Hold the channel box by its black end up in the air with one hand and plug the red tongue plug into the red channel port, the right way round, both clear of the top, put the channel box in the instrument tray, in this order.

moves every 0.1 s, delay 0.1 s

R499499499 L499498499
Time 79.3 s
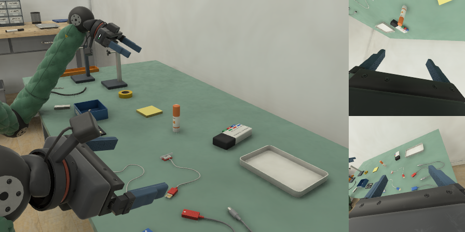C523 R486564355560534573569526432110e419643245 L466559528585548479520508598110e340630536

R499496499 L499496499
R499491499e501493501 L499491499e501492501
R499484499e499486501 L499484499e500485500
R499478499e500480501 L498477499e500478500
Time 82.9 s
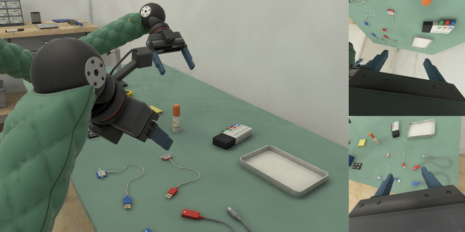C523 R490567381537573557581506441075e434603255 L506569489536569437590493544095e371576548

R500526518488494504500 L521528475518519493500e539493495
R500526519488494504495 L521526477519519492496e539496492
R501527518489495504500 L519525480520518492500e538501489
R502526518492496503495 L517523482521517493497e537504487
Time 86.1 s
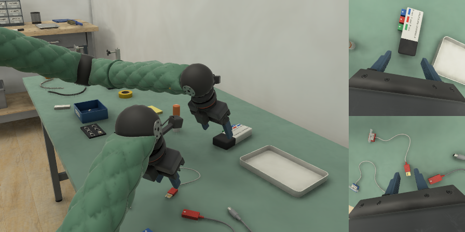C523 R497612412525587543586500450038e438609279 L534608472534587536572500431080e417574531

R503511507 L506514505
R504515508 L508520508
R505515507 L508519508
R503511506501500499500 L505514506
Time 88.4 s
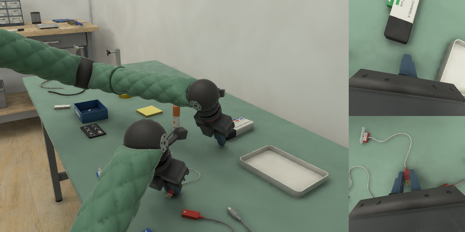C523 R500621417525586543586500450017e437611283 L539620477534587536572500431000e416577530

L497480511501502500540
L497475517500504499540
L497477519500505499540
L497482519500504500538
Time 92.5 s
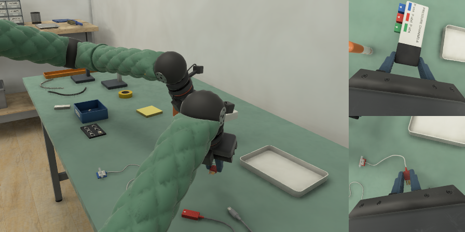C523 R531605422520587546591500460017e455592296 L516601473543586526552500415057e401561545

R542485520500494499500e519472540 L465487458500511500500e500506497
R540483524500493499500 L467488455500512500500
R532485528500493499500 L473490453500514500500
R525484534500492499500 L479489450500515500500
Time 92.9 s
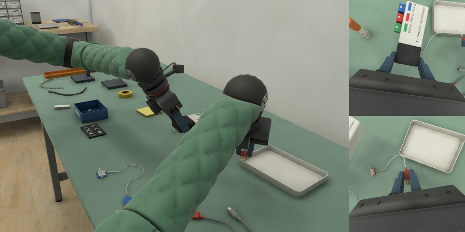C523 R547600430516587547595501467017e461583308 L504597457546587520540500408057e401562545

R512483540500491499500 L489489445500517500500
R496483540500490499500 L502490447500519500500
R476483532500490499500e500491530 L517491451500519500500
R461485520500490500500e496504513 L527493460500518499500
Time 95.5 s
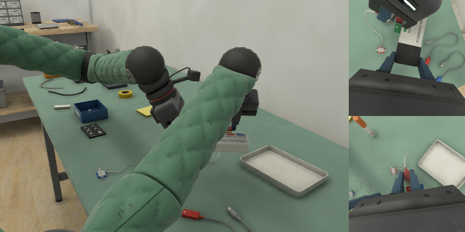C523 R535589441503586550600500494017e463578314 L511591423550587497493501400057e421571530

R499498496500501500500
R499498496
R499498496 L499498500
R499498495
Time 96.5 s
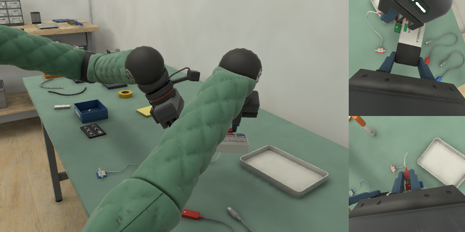C523 R535589439503586551600500493017e463578312 L511591423550586496492500400057e421571530

R498498494 L499498501501498500500
R498498493 L499498502501497500500
R499498493
R499498493499500500500 L500498503501496499500
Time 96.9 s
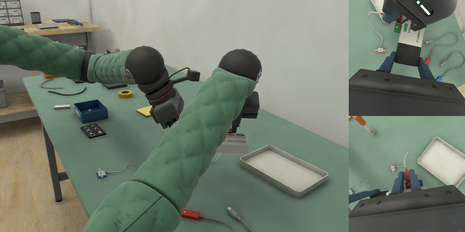C523 R535590438503586551600500493017e463579311 L511591423550587496492500400057e421571530

R499498493 L500498504501495499500
R499498493498500500500 L500497505501494499500
hold
hold
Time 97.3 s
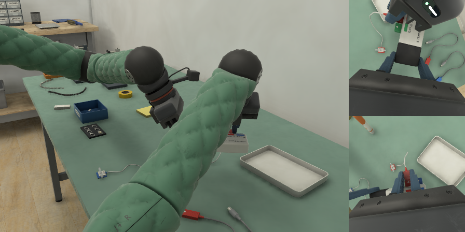C523 R535589437503586550600500493017e463579310 L511591423550586497493500400058e421571530

L500498503
R499498497 L500498502501497500500
L500498501501498500500
R499497499500500500500 L500498500500499499500
L500498499500500499500
R499498500 L499498498500501500500
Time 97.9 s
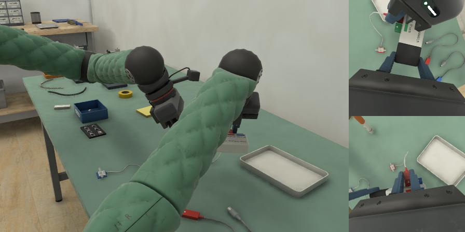C523 R535590437503586550600500493017e463579310 L511592423550586497493500400057e421571530

L499497497
R499498500501499500500
hold
R498498501
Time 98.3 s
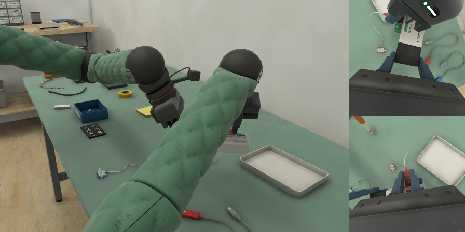C523 R535589437503586550600500494017e463578310 L511591423550587497493501400057e421571530

hold
R498498501500500499515
hold
R499498500 L499498498
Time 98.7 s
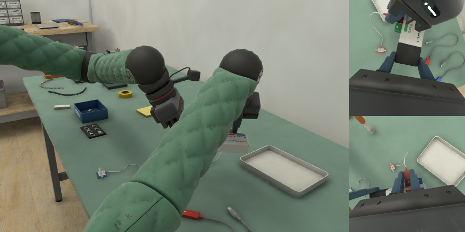C523 R535589437503586550600500494031e463578310 L511591423550587497492500400057e421571530

hold
R499496498e499501507
R499490491
R499482483
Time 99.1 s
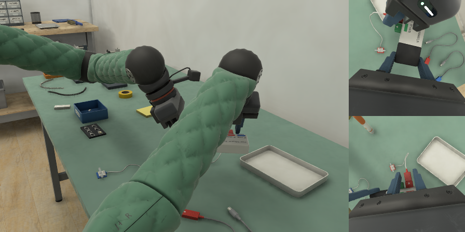C523 R535589437503586550600500494032e463579311 L511591423550587496492500400057e421571530

R500477468499501500500
R500476456498501499510 L500498499500499499500
R501480449496502497500e501495468 L504499504500495499500
R500484446494502496519e500495467 L510501509500489500500
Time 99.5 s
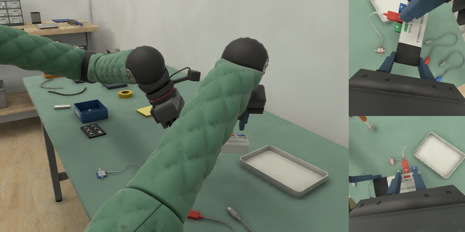C523 R536581425505587549600499493032e464577301 L511591423550587496492500400057e421571530

R499488446492502496500e500492466 L517503512500481500500
R498489444492503496510e499491463 L523504512501475499500
R496490444492503496500e496493462 L526504509501473499500
R494491443492503496509e494493462 L527503505500473499500e527509472
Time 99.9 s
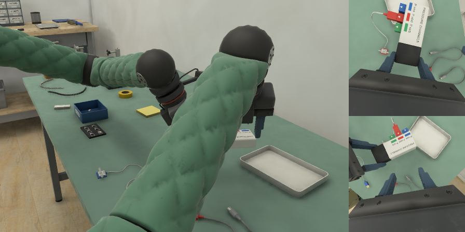C523 R536576399513591539599491489061e462574279 L520594428549587511522500402057e427576523

R492492444492502496500e493493462 L527503503500473499500e532495475
R490493445492502496500e491494462 L527503501501473500500e535484477
R487493445493503496500e489495461 L529502500501473500500e537480475
R484492446493503497500e487495461 L530502499500473499500e537479474
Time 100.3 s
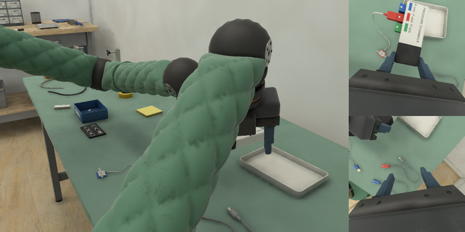C523 R532573376520594527598483487070e458571261 L532596430540587530559501419057e441571513

R481493448493502497500e486496462 L530503499500474499500e535479473
R478493450493502497500e484496463 L530503499500474499500e535479470
R474494452493502497500 L531502499500474499500e534478468
R471494457494502497500e482487460 L531503499501474500500e533478466
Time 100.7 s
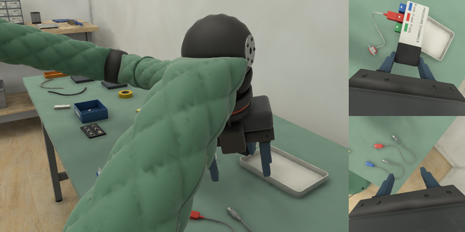C523 R526571356525595519596477485070e453569247 L544598430527587542583501444057e451564506

R470495465495502497500e484479460 L531503500501474500500e533477464
R471496473496502498500e486484469 L531503500500473499500e531477462
R476497482497501499500 L532503501500473499500e530478459
R482498489498500500500 L532504501500474499500e529479456
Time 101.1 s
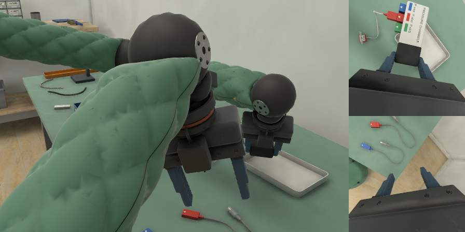C523 R514569341530595511595472484070e445563230 L558601430508587549598501481057e463553493

R488498494499500500500 L531505502501474499500e528479453
R493498497 L530505503501474499500e526480450
R496498499 L529506504500474499500e525485445
L527506504500475499500e521496441
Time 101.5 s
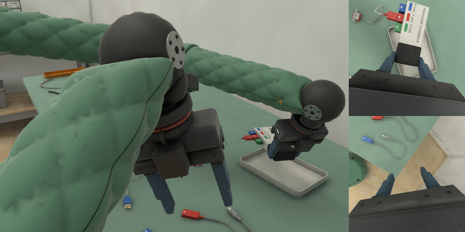C523 R509569338531595509594471485070e442562227 L572604431489586549598501521057e474544477

R498498500 L522507504500477500500
L517508504500481500500
L511508503501487499500
L505507502501492499500
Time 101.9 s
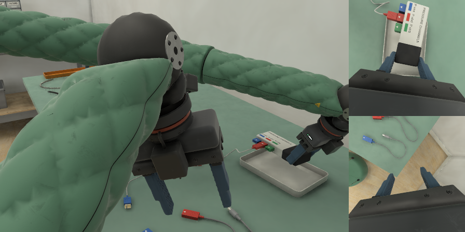C523 R508569337530595509594471485070e442562227 L582608433472587542585501553057e480542459

L501507501
L499505500500499500500
hold
L497500500
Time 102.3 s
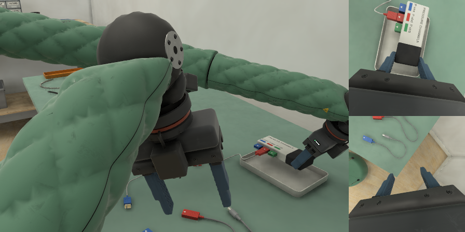C523 R508569338531595509594471485070e442562227 L584611433470587540581500559057e481543453

hold
L497498500500500501500
L498498500
L498498500
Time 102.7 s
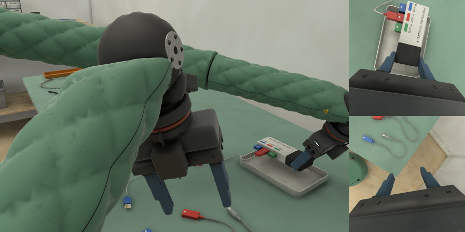C523 R508569337530595509594471485070e442562227 L584612433470586540581501559057e481544453

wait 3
R499498501
hold
R498498501
hold
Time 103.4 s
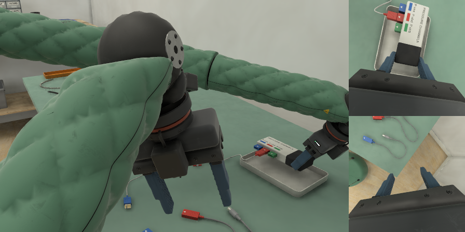C523 R508569338530595509594471485070e442562227 L584612433470586540581501559057e481544452

hold
hold
L497506501
L497514501
L497516501501499501500
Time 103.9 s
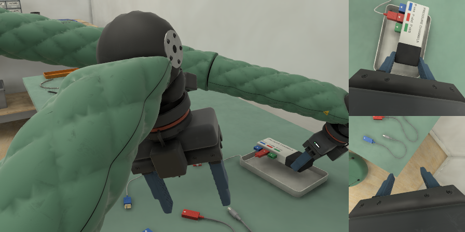C523 R508569338531595509594471485070e442562227 L584615433469586540581501559057e481545451

L497512501
L497507500
L497504501499500499511
R499498501 L497500500
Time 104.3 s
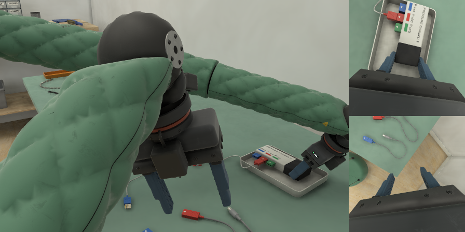C523 R508569338530595509594471485070e442562227 L584619433469586540580501560057e481547449

L496499501500500500500
hold
hold
L498499500
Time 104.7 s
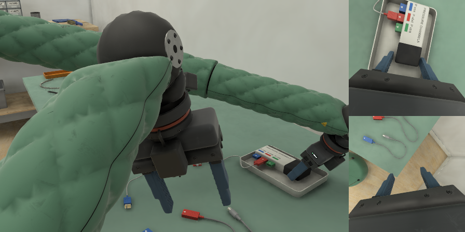C523 R508569338530595509594471485070e442562227 L584620434469586540580501560068e481547449

hold
L497498500
hold
L497496500
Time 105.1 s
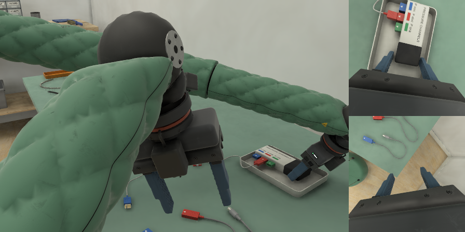C523 R508569338530595509594471485070e442562227 L584620433469586540580501560068e481547449

L499488498
L500477497499500499500
L500464497497500498500
L498457500495500496513
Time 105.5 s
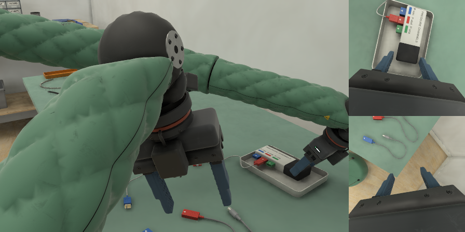C523 R508569338530595509594471485070e442562227 L585614433470587539580501560068e481545450

L496458500495500495500
L495467502495500496521
L496476501495500497500
L497483501496500498509
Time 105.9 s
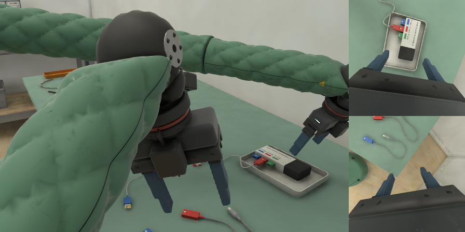C523 R508569338531595509594471485070e442562227 L584598433476591533580500559091e480538462

R499499500 L498488499
L498492500
hold
hold
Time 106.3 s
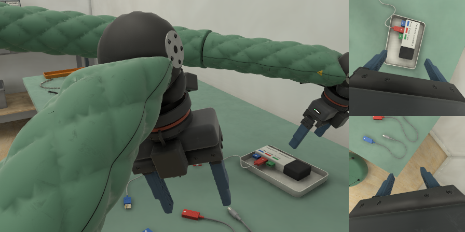C523 R508569338530595509594471485070e442562227 L584594433477592531580501559100e479536466

L498498500
R499499500
hold
hold
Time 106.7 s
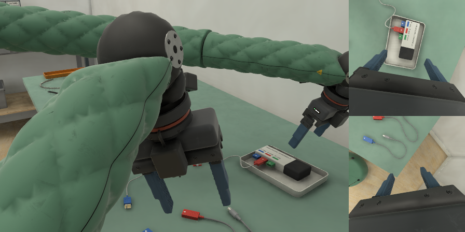C523 R508569338530595509594471485070e442562227 L584594433477592531580501559100e479536466

hold
L498498500
hold
hold
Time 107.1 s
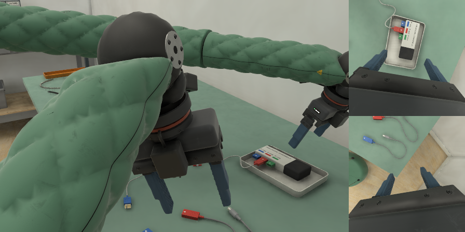C523 R508569338530595509594471485070e442562227 L584594433477592531580501559100e479536466

done
